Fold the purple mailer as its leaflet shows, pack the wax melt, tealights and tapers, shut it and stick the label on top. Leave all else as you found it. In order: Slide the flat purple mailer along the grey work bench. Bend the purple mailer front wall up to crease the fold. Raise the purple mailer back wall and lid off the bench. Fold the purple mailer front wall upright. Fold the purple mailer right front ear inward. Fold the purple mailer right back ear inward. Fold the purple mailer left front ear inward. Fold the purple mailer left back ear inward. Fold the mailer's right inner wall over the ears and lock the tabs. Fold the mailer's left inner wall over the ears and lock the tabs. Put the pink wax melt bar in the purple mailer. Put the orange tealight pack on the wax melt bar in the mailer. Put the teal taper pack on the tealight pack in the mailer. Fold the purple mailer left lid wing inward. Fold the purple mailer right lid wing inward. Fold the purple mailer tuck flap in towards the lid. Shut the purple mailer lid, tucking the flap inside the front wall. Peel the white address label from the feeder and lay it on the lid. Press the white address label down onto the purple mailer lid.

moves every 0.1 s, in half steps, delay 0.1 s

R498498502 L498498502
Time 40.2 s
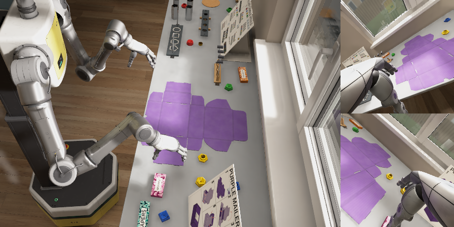C548 R502788456500600500600500508104t509490633i525612635m507613635r489613631e400768423 L466765577500600500400500492104t509510633i525388635m506387635r489387631e392783589

B496504495
B487513482
L495498503 B476524465
B468533453
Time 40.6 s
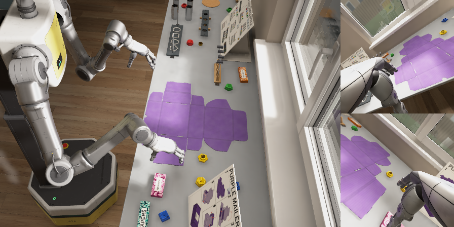C548 R494789452499600500600501503104t509490633i525612635m507613635r489613631e390768425 L464765575499600500400499497104t509510633i525388635m506387635r489387631e390783592

R489490505 B465537450
B468534454
B476525465
B488513482
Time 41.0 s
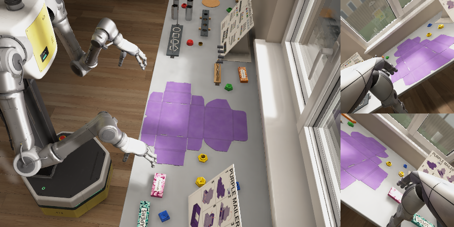C548 R467787449500600500600500490104t509490633i525612635m507613635r489613631e362768434 L453764575500600500400500510104t509510633i525388635m506387635r489387631e384783600

hold
hold
hold
hold
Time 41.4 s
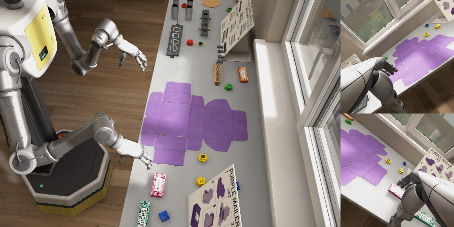C548 R467789447500600500599501489104t509490633i525612635m507613635r489613631e360768435 L455765574500600500401500511104t509510633i525388635m507387635r489387631e384783600

hold
hold
hold
hold
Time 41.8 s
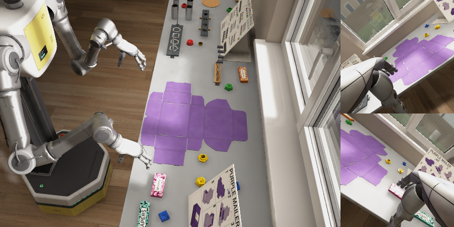C548 R466788448500600500599500489104t509490633i525612635m507613635r489613631e360768435 L454765574500600500401500511104t509510633i525388635m506387635r489387631e383783600

hold
hold
E505498
E524490
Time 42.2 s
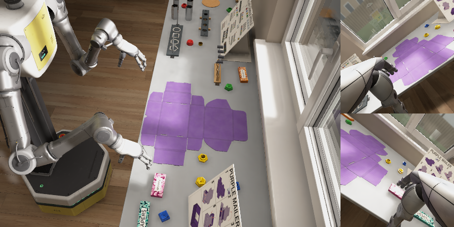C548 R466788448500600500599500489104t509490633i525612635m507613635r489613631e360768435 L454765574500600500401500511104t509510633i525388635m506387635r489387631e383783600

E549480
E567474
E563475
hold
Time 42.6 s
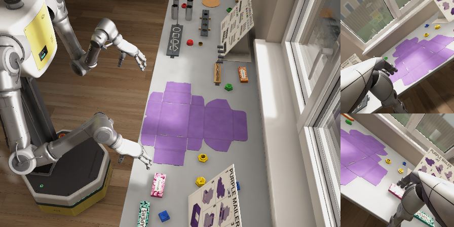C548 R466788448500600500599500489104t509490633i525612635m507613635r489613631e360768435 L454765574500600500401500511104t509510633i525388635m506387635r489387631e383783600

hold
hold
hold
hold
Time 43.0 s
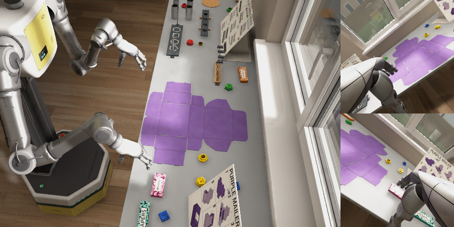C548 R466788448500600500599500489104t509490633i525612635m507613635r489613631e360768435 L454765574500600500401500511104t509510633i525388635m506387635r489387631e383783600

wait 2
R528490519500500502500 L543506511500500502500
R557482538501500506500 L589514520501500506500e570482547
R576478548501500508500 L614518528501500508500e594470586
R576478550499500508500 L616518530499500506500e596462602
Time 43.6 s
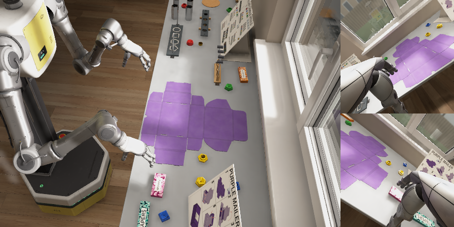C548 R474786452497600501599503489104t509490633i525612635m507613635r489613631e373766438 L465767576497600501401497511104t509510633i525388635m507387635r489387631e395779609

R570476549499500506500 L610516528498500504500e589454595
R565476545500500504500 L606512529498498504500e577454564
R567476545500500504500 L608512526500498504500
R569478545501498506500 L610514526500500504500
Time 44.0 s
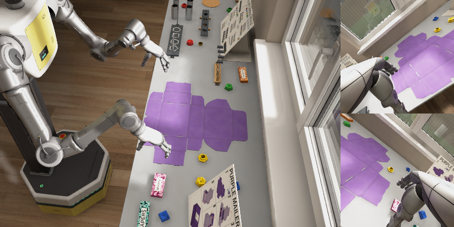C548 R487782461492600501599508489104t509490633i525612635m507613635r489613631e387763442 L486770581492600501401492511104t509510633i525388635m507387635r489387631e408773621

R571478544501498506500 L612516526501500506500
R572478546501500506500 L612516526498498504500
R570476547501500506500 L610516526498498504500
R563478543501500506500 L601514525500500504500
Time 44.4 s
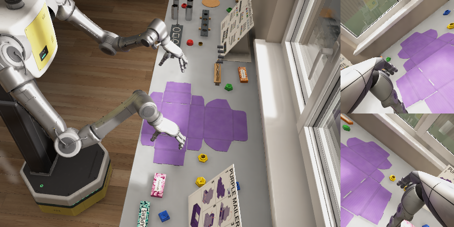C548 R504778471486599501599514490104t509490633i525612635m507613635r489613631e408754453 L512774587486599501402486510104t509510633i525388635m506387635r489387631e425760621

R539484526 L564506517
R513492511 L523500508
R496496500
hold
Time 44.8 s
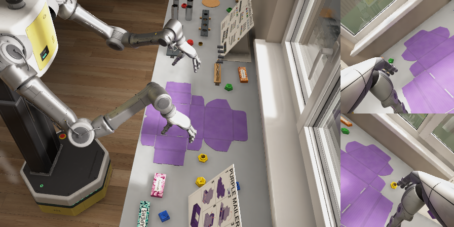C548 R511776476484599501598516490104t509490633i525612635m507613635r489613631e414751456 L523776590484599502402483510104t509510633i525388635m506387635r489387631e430755621

hold
hold
R500504500 L500504500
R498512500e502510502 L498512500e504510500
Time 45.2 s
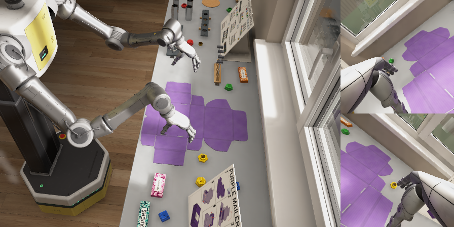C548 R511776476484599501598516490104t509490633i525612635m507613635r489613631e414751456 L523776590484599502402484510104t509510633i525388635m506387635r489387631e430755621

R496528500e504528502 L496528500e504526500
R496542500e502540502 L496542500e502540500
R498552500e500544504 L498552500e500544498
R498548500e502542504 L500548500e502542498
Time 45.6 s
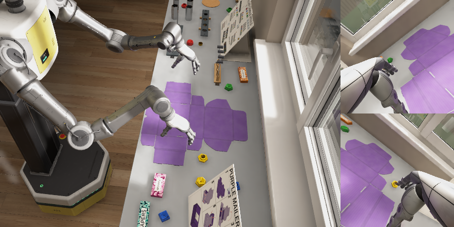C548 R511783476484599501598516490104t509490633i525612635m507613635r489613631e413759456 L523783589484599502402484510104t509510633i525388635m506387635r489387631e430763621

R498544500e502542504 L498544500e504542498
R498538500e504540502 L498538500e504540498
R498540500e504540502 L496540500e504540498
R498540502e504540502 L498540500e504540498
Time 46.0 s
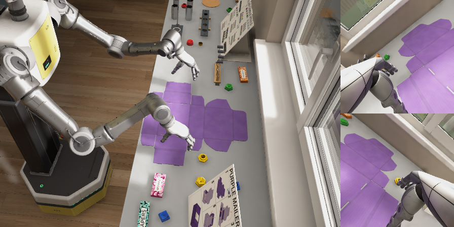C548 R511793476484599501598516490104t509490633i525612635m507613635r489613631e413768456 L523793590484599502402484510104t509510633i525388635m506387635r489387631e430772621

R498542500e504542504 L498542500e504540498
R498538500e504540504 L498538500e504540498
R498526500e508536501 L498526500e508536497
R498510500 L498510500
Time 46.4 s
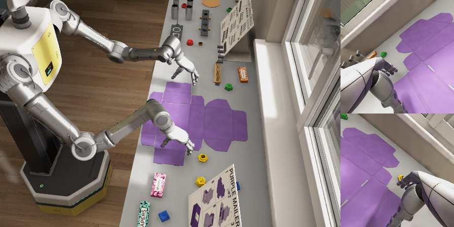C548 R511802476484599501598516490104t509490633i525612635m507613635r489613631e413777456 L523802589484599502402484510104t509510633i525388635m506387635r489387631e430781621

hold
hold
hold
hold
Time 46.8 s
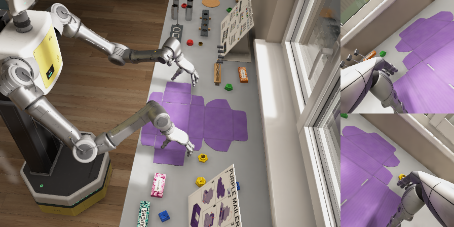C548 R511802476484599501598516490104t509490633i525612635m507613635r489613631e414777456 L523802589484599502402484510104t509510633i525388635m506387635r489387631e430782621

hold
Le507488523
Le511476549
Le515466563
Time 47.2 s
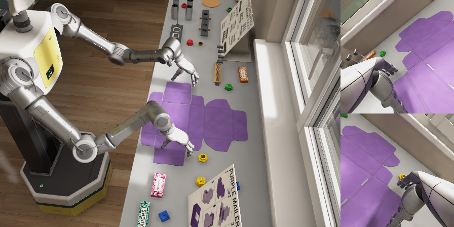C548 R511802476484599501598516490104t509490633i525612635m507613635r489613631e414777456 L523803589484599502402484510104t509510633i525388635m507387635r489387631e430781623

Le517460563
Le516462551
hold
R498498500
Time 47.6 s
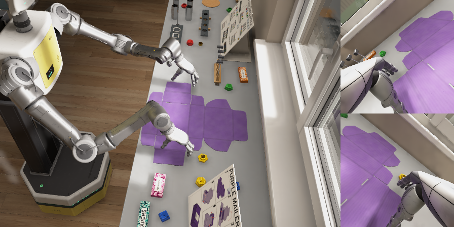C548 R511802476484599501598516490104t509490633i525612635m507613635r489613631e414778456 L523803589484599502402484510104t509510633i525388635m507387635r489387631e433774635

hold
L498498500
hold
R498508500 L498508500
R498526498 L498526498
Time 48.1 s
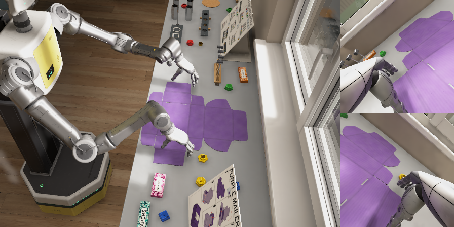C548 R511803476484599501598516490104t509490633i525612635m507613635r489613631e413778456 L523803590484599502402484510104t509510633i525388635m506387635r489387631e433774636

R496540498 L498538496
R494540499 L496538498
R480528502 L482526500
R458512505 L458512505
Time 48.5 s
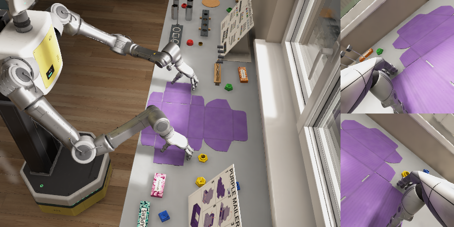C548 R510811476484599501598516490104t509490633i525612635m507613635r489613631e410781456 L522811589484599502402484510104t509510633i525388635m506387635r489387631e431777636

R440500507 L438502507
R434498507502500500500 L432500507
R434500507 L432500507
R436500505 L434500507m500502500
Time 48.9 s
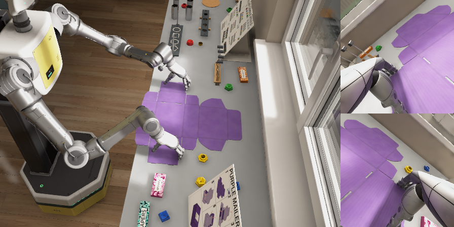C548 R499811477486599502598515490104t509490633i525613635m506614635r489613631e403786454 L511811590485599502402485510104t509510633i525387635m506387635r489387631e424782640

R436500505 L434500507m500501500
R434500505 L436500507e466516524
R434500507m500498501 L436500507e466514524
R434500507 L434500507m500501501e464514522
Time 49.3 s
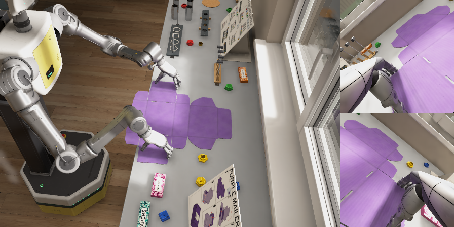C548 R484811479486599502598514490104t509490633i525613635m507614635r489613631e391793452 L496811592485599502402485510104t509510633i525387635m506387635r489387631e414787647

R446500506m500497501 L444500506i500501501
R466502504 L464500502m500502501
R488492501 L486492500
R502476500m500497500 L504476500
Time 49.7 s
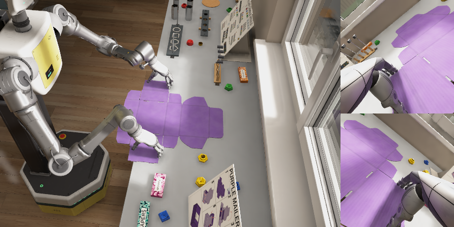C548 R476811479486599502598514490104t509490633i525613635m507613636r489613631e386795451 L488811593485599502402485510104t509510633i525388635m506387636r489387631e409789649

R503460492502494498500m500499500 L515462490498508502500
R492454479505484489500m500501500 L524460477496522500500m500499499
R478456468508476483500 L528466465494534501500
R472458467510472479500 L530468460494538501500i500498499
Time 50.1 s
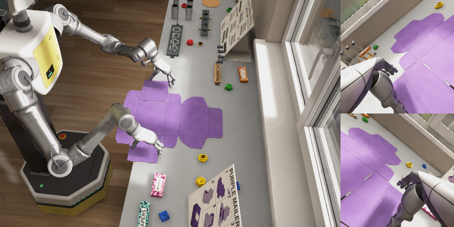C548 R475802476491600504600509500104t509490633i525613635m507612636r489613631e384793446 L493804588484599502404484524104t509510633i525389635m506388635r489387631e416784648

R471466471510472479500 L528472461494538499500
R467474475510472479500 L524478461494536499500
R460482480512472479500 L520484462494536499500
R454492485512472481500 L518490460494538499500
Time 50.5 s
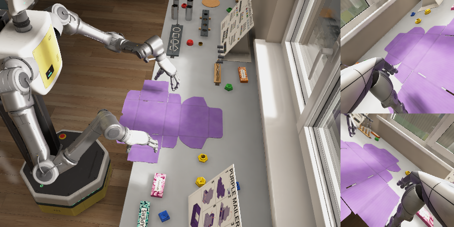C548 R469796471506599511597492521104t509490633i525613635m507612636r489613631e370793437 L498799580485599502414486550104t509510633i525392636m506387635r489387631e424779646

R449504490510472481500 L516494460494538499500
R445512494510472481500 L514496458494536501500
R441518498510472479500 L512498458492536501500
R440522501510472479500 L512500458492536499500
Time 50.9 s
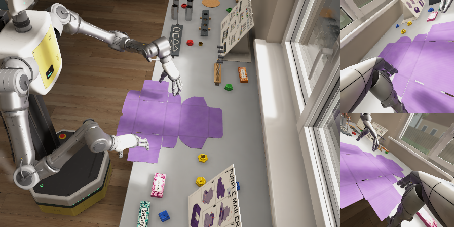C548 R459798470517597520589476539104t509490633i525613635m507612636r489613631e351794433 L502799571485599502431488571104t509510633i525392636m506387635r489387631e430775642

R440526501510474481500 L512500458494536499500
R440526501510472481500 L512500458494536499500
R440526501510472481500 L512500458494538501500
R440526501510472481500 L512500458494538501500
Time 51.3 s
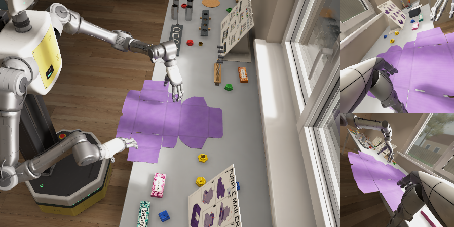C548 R447804470526592530575461554104t509490633i525613635m507612636r489613631e333791431 L505799562485599502453491588104t509510633i525392636m506387635r489387631e436770636

R440528501510472481500e439482493 L512500460494536499500
R440526501510472481500e447486498 L512500460492536499500
R440526501510470481500e456490503 L512502458492536501500
R442526500510470481500 L512504458494538501500
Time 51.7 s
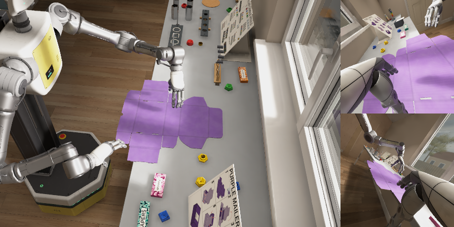C548 R435809471532585542556447564104t509490633i525613635m507612636r489613631e320788430 L507800553486599501478496597104t509510633i525392636m506387635r489387631e442765627

R454520501508476485500 L510524465496534498500
R476510503505488493500 L507552473496526498500
L504556485498514500500
L500530496498506500500
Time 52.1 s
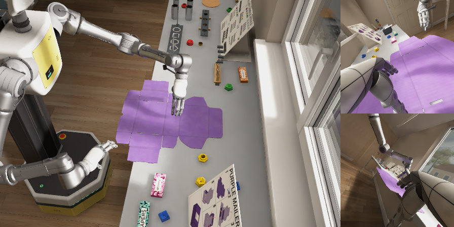C548 R429812471533581549545441567104t509490633i525613635m507612636r489613631e316788432 L509808547485599502497498600104t509510633i525392636m506387635r489387631e445763617

L498506500
L496498502500500498500
hold
hold
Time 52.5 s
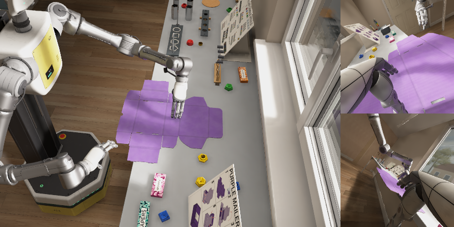C548 R429812471533581549545441567104t509490633i525613635m507612636r489613631e317788431 L509809547486599501499498600104t509510633i525392636m506387635r489387631e445763616

hold
hold
R496496504 L498496504
hold
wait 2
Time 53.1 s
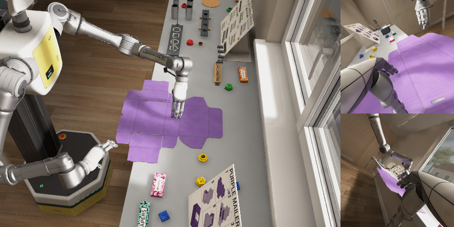C548 R429811471533581549545441567104t509490633i525613635m507612636r489613631e316788431 L509809547486599501498498600104t509510633i525392636m506387635r489387631e445763617

Rt500504501i500503499m500501499
Rt504530505i501514494m500510498r500503499
Rt511568499i503529483m499527494r498515495
Rt518595478i503535475m499537488r495528487
Rt517584464i503530474m498534483r493534479
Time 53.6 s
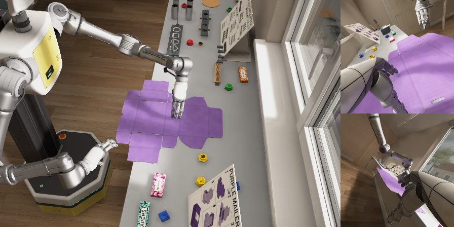C548 R429811471533581549545441567090t513520638i526627629m507625634r488618630e316788431 L509809547486599501498498600104t509510633i525392636m506387635r489387631e445763617

Rm499525482r495521486
Ri501506493m499515486r497511491
Rt502507493r499507494
Ri500501499r499506494
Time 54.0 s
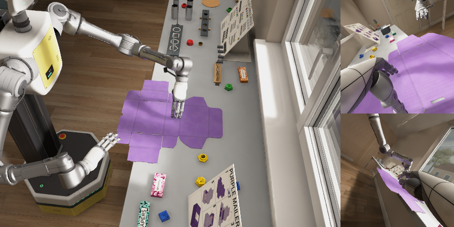C548 R429811471533581549545441567040t530602604i529654606m505663613r482651611e316788431 L509809547486599501498498600104t509510633i525392636m506387635r489387631e445763617

R500520498i500503496 L496506500
R501562494500498500500 L494518501500498500500
R503594494i500501499 L494522501500496500500
R502604496i500503497 L498512500
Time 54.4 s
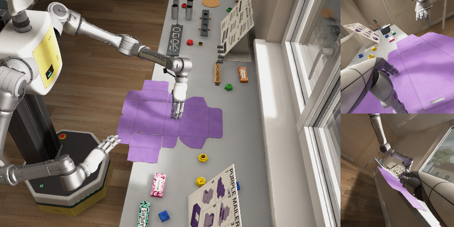C548 R429817470532581549545441567038t530605601i528653608m505666610r481656605e317789433 L509811547486599501498498600104t509510633i525392636m506387635r489387631e444764617

R501602506 L498506502
R502600518i500501498 Lm499499501
R505582544
R506550574500500498500
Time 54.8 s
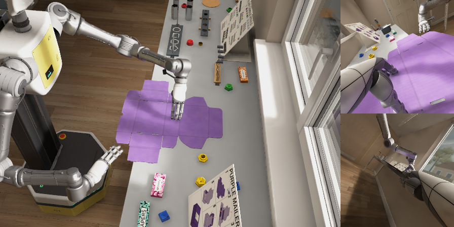C548 R429842472532580550545440567039t530605601i528653607m505666610r481656605e322797442 L509812546486599500497500600104t509510633i525392636m507388635r489387631e444765617

R510522595500502498500i500501499
R510510606 Lm498498501
R510506608500502498500
R510504608502504498500i501502497 Lm498498501
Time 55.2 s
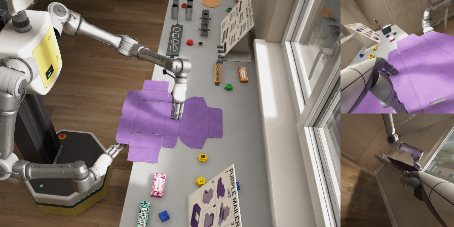C548 R432847492533580550545440566039t530605601i528653608m505666610r481656605e322803453 L509812547486599500497500600104t509510633i525392636m507388635r489387631e444765617

R512504605
R512504607502502498500i500501499
R510494593502502498500i500501499
R510478571e505516548
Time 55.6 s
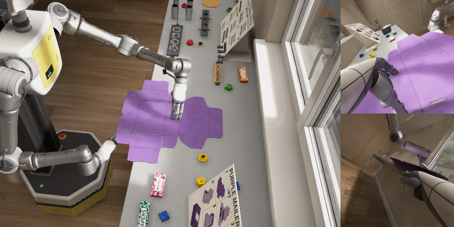C548 R434848512535579550545439565038t530605601i529652608m505666610r481656605e323806462 L509812547487599500497500600104t509510633i525392636m507388635r489387631e444765617

R507472542i500501498 Lm498497501
R504482518
Ri500501499 Lm498497500
Ri500501499
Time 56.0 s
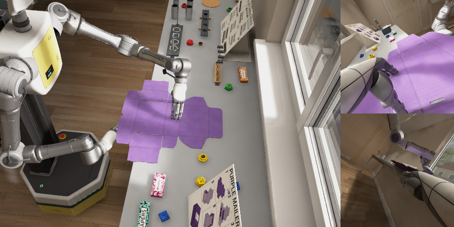C548 R436844522536579550546439564038t530605601i528652609m505666610r481656605e323808468 L509812547487599499497500600104t509510633i525392636m507388636r489387631e444765617

hold
Ri500501498 Lm497497500
hold
R498502498i500502497
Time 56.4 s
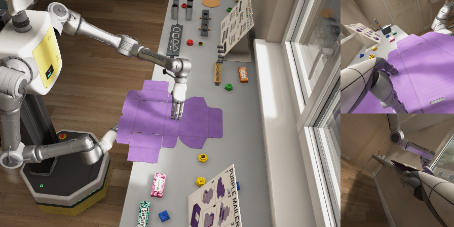C548 R436844522536579550545438564039t530605601i528653608m505666610r481656605e323808468 L509812547486599499497500600104t509510633i525392636m507388635r489387631e444765617

Ri500501499
Ri500501499
Ri500501499
R500498500i500502498
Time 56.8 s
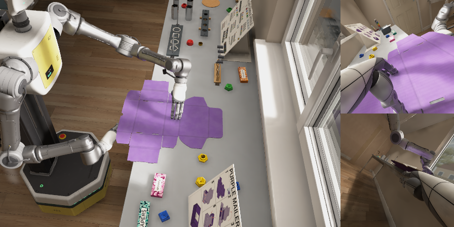C548 R435844522536579550546438564038t530605601i528652609m505666610r481656605e323808468 L509812547486599499497500600104t509510633i525392636m506387635r489387631e444765617

R500492498
R498462496498496502500i501502496
R497430492494494505500i500501498
R503412490490492505500e521496474
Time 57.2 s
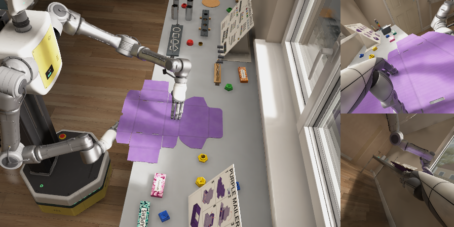C548 R435837521533580550545440566038t530605601i529653608m504666610r481656605e324808465 L509812547486599499497500600104t509510633i525392636m506387635r489387631e444765617

R509410487490490505500i500500499e537498470
R517412486491488507500i500501499e556498464
R525414485489488507500i500501499e572496458 Lm498498500
R532416484489488507500i501504495e586492454
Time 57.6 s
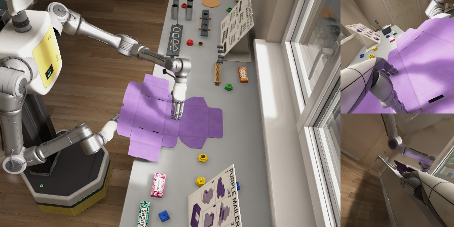C548 R438819518526585545542448574038t530605601i528651609m504666610r481656606e334807458 L509811547487599499497500600104t509510633i525392636m506387635r489387631e444765617

R538418484489488505500e595486453
R546422483489488505500r500501499e605480452
R551426484489490507500i500503496e612474457 Li500494498
R557430484489492507500e613470463 Li501493498m499499501
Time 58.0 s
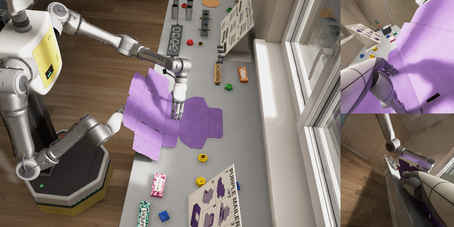C548 R447804514518590539538457582038t530605601i529652609m504666610r482656606e355803449 L509811547487599499497500600104t509510633i525392636m506387635r489387631e444765617

R561432485487494506500r498501498e612464472 Li501493498
R565438487487498506500 Li500497499
R557450492489500505500 Li500501500
R510490499500500500500
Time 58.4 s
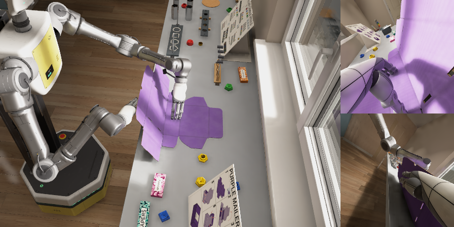C548 R459791511513594531537466587038t530605601i528652609m504666610r482655606e376795444 L509811547487599499497501600104t509510633i525386634m506387635r489387631e444765617

R457534509510502495500r498502498
R427562514515504492500
R427572516515506492500r498501498e379544535 Lm498500501
R435578517515508494500r498501498e380538545
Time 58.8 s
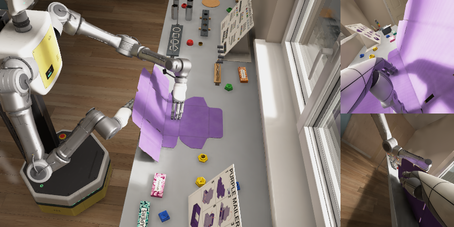C548 R448802513518591538537458583038t530605601i528652609m504666610r481656605e358802448 L509812547487599499497500600104t509510633i525387634m506386635r489387631e444765617

R444580520513512494500e383530551 L498498502504500500500
R450584520513514493500r499500500e389520552 L496460502503500494500
R456590519513514493500r499500500e399514551 L490418499503500488500m500501500
R464596520513512493500r500501500e417508551 L462406486500500482500m501501500
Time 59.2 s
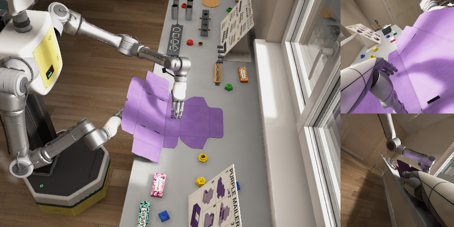C548 R439819517526585546542448574038t530605601i528652609m504666610r480656604e334807458 L509804546491600500497499600104t509510633i525387634m505387636r489387631e444764620

R473602515513512493500r501500501e435504545 L433426473498500478500
R483598494511512493500 L407458462498500478500
R486584465507510493500r501499501 L397480457498500478500
R488552427 L392498454498500480500
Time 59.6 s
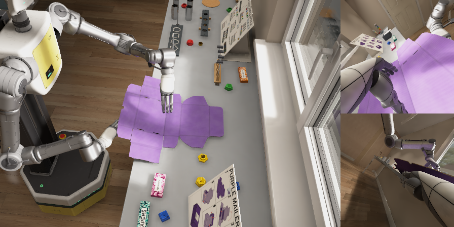C548 R435839516534580550545439566038t530605601i528652609m504666610r480657605e323807463 L493793540508600499496501600104t509510633i525387634m506387636r489387631e438771628

R487520401 L396512455498502482500
R486504389e495476440 L420548469499502488500
R486500391498498502500e498476446 L448580486
R488500393e502476445 L476580499500500498500
